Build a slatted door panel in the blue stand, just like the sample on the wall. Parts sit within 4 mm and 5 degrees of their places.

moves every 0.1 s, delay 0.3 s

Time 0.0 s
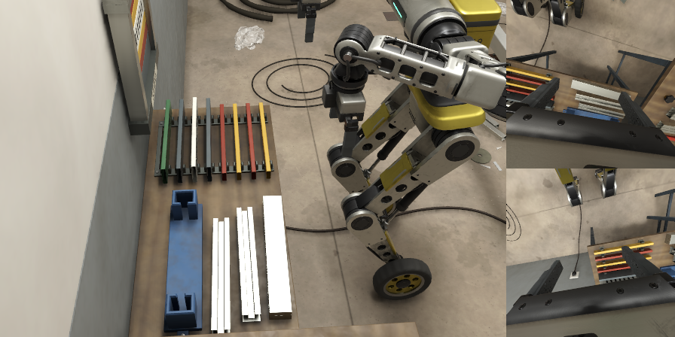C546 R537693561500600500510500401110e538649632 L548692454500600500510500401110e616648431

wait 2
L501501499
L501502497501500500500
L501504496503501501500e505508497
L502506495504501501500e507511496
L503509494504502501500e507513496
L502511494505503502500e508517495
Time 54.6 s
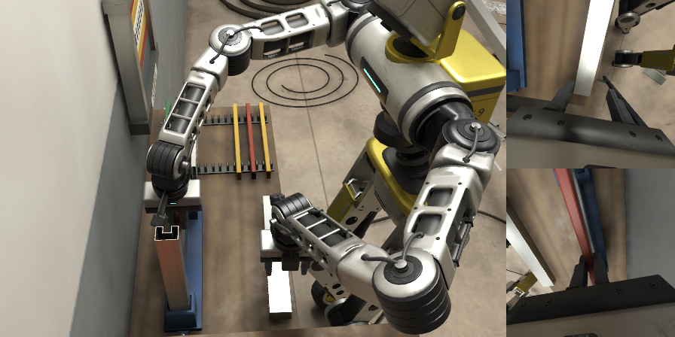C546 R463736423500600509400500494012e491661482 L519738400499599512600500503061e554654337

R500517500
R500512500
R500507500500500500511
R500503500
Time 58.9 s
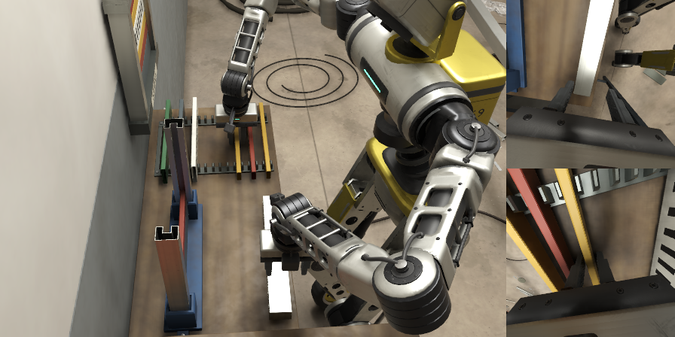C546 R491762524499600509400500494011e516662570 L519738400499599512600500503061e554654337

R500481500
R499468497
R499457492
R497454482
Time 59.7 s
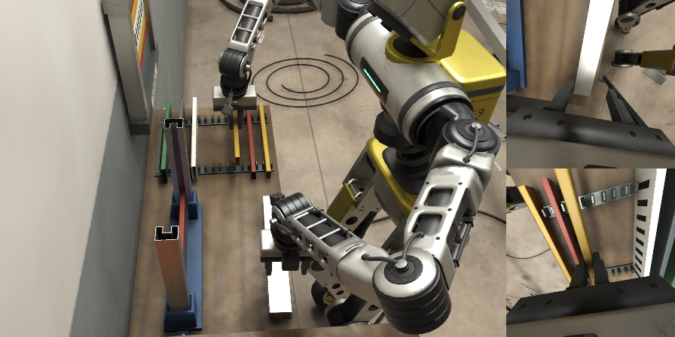C546 R490738514499600509400500494012e518657572 L519738400499599512600500503061e554654337

R494464458
R493464458
R494464459
R494464459
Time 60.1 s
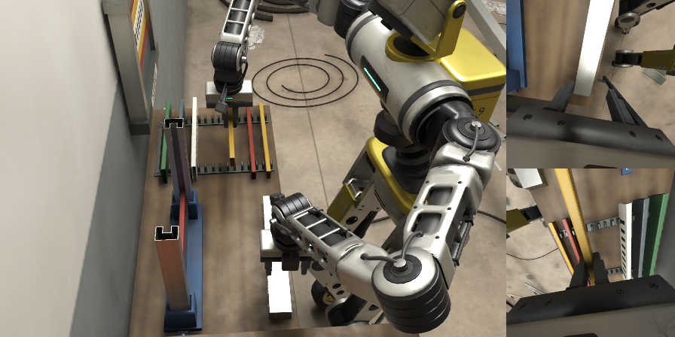C546 R487722496499600509400500494012e506651561 L519738400500599512600500503061e553653337

R494464459
R494464458e483479463
R494464458e486479462
R493464458e489480461
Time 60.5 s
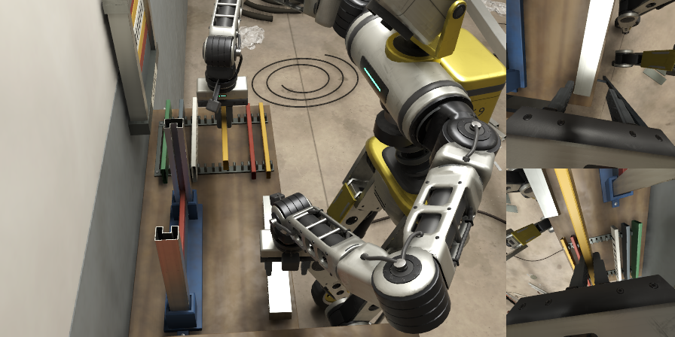C546 R484706478500600509400500494012e496644546 L519738400499599512600500503061e553653337

R493465458e492480461
R491467457
R487470456
R482475455
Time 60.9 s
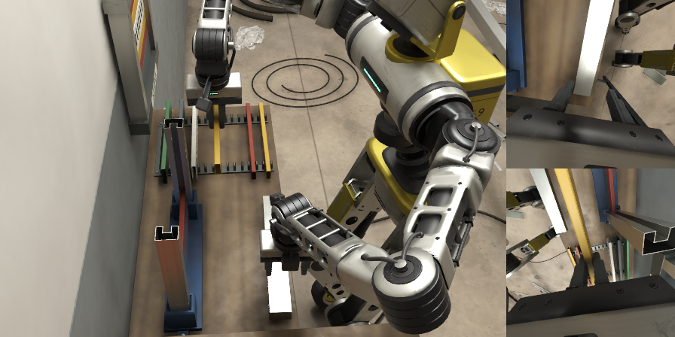C546 R481691460500600509400500494012e490635529 L519738400499599512600500503061e554654337

R478480454
R476484454
R474487455
R475494460
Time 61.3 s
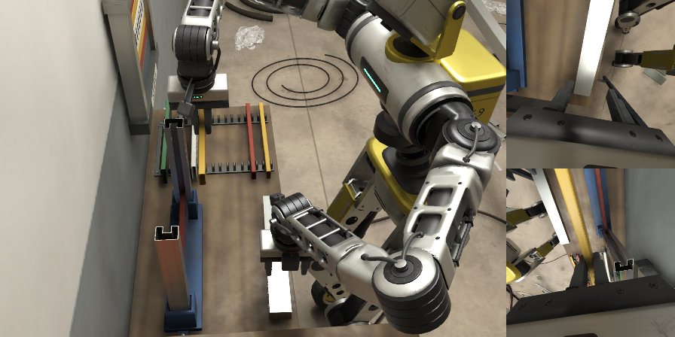C546 R475681443500600509400501494012e489630508 L519738400499599512600500503061e553654337

R479503468
R485512480
R492520491
R496522498
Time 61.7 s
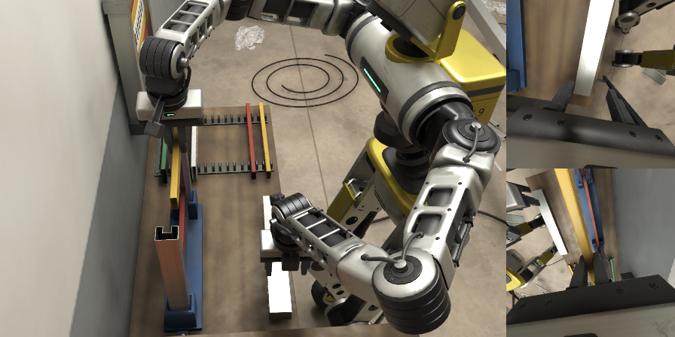C546 R465678425500600509400501494012e493632486 L519738400499599512600500503061e553654337

R498518500
R499515501
R500516501
R500513501
